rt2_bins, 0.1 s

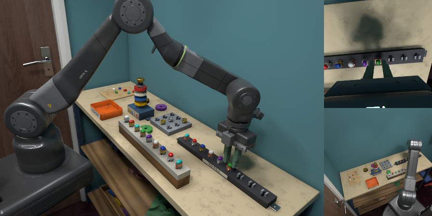R 417 -507 55, 0 0 -100, -26 -97 0, 23. Base. Camera -222 -729 541, 71 56 -43, 63 -78 3

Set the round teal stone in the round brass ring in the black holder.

0 131 138 137 128 128 128 202 128 128 128
